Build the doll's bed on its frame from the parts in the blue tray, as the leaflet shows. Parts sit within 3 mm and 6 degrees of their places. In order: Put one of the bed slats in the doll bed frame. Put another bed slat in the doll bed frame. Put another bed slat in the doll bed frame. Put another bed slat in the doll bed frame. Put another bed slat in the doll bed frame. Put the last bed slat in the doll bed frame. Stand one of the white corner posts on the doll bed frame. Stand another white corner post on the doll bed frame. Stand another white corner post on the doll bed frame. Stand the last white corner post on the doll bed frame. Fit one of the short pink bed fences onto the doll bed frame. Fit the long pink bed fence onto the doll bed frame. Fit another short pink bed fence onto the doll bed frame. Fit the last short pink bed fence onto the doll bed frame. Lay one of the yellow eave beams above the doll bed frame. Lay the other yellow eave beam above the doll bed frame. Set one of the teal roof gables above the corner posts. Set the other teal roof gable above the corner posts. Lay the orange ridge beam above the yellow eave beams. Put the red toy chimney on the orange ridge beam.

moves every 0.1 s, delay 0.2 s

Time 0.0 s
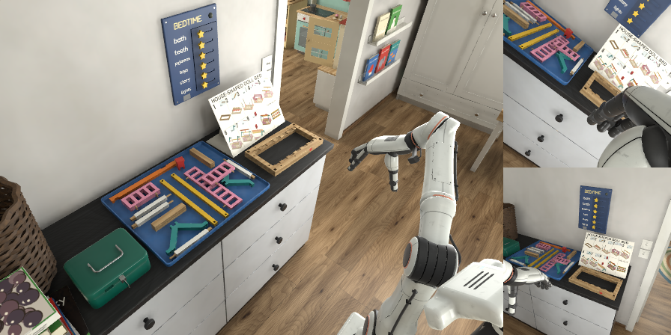C541 R611705479500600499425500566136t521485675i530648677m506649678r482650673l460647646e606668368

hold
R500498500
R500494500e500495500
R500489499e500488499
R499484499e500483499
R499480499e500481500
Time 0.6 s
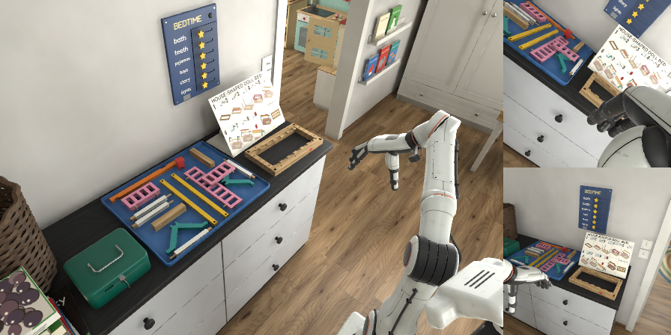C541 R611703479500600499425500566136t521485675i530648677m506649678r482650673l460647646e606667368

R499475500e500480501
R500474500e501479502
R500476500e500479501
R500479499e500479500
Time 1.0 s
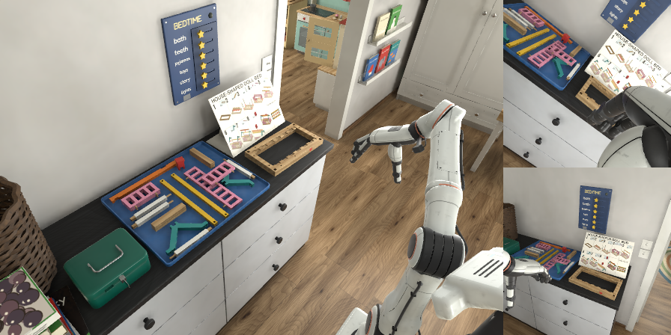C541 R611693479500600499425500566136t521485675i530648677m506649678r482650673l460647646e606659368

R500479499e500479500
R500479499e500480500
R500480500e500480500
R499479500e500479500
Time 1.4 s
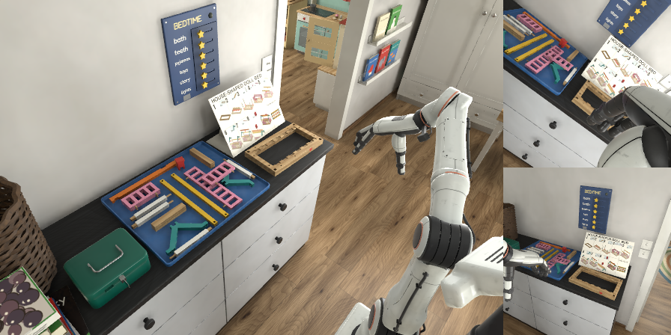C541 R611684479500600499425500566136t521485675i530648677m506649678r482650673l460647646e606650368

R499479499e500479500
R500480499e500479499
R500480499e500479500
R500479500e500480500
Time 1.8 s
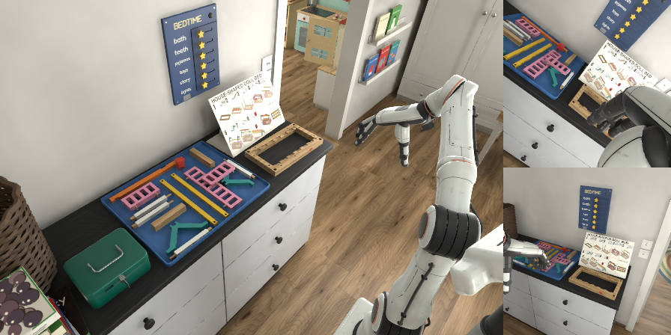C541 R611675478500600499425500566136t521485675i530648677m506649678r482650673l460647646e606641368

R499478500e500479500
R499480499e500479500
R500480499e500479499
R500478499e500479500
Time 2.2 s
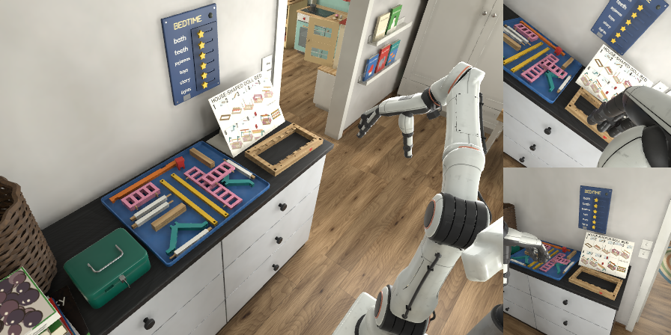C541 R611666479500600499425500566136t521485675i530648677m506649678r482650673l460647646e606632368

R500479500e500479500
R499478500e500479500
R499481499e500480499
R500484499e499480498
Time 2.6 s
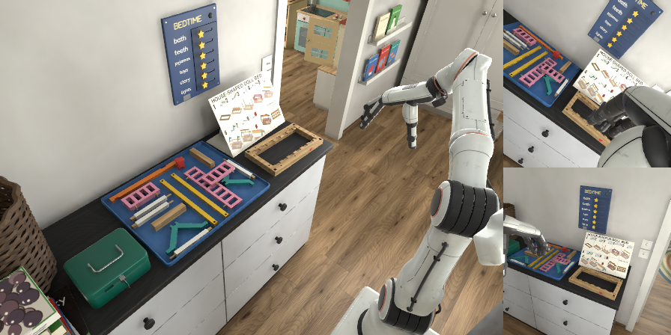C541 R611657479500600499425500566136t521485675i530648677m506649678r482650673l460647646e606622368

R500490499e499484498
hold
hold
hold
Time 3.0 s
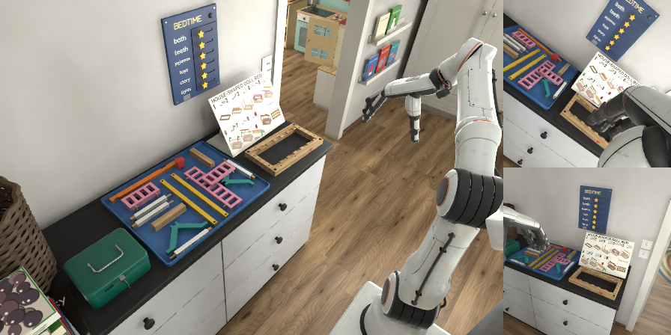C541 R611651478500600499425500566136t521485675i530648677m506649678r482650673l460647646e606614368

R500498500
hold
hold
Rr500499500
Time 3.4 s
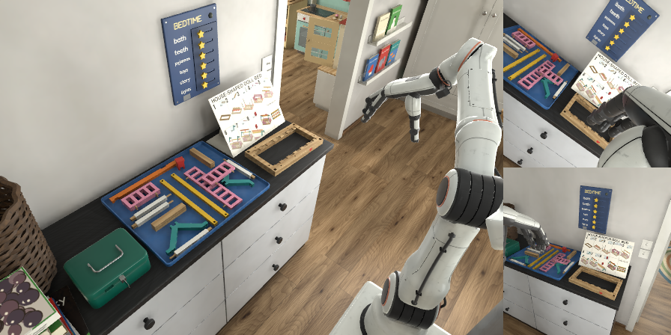C541 R611651479500600499425500566136t521485675i530648677m506649678r482650673l460647646e606614368

Ri502500500m501500500r500474501l501492504
Ri503500500m502500500r501432485l504456508
Ri503500500m503500500r503415443l509417484
Rr503444429l509423443
Rr502481445l506462434
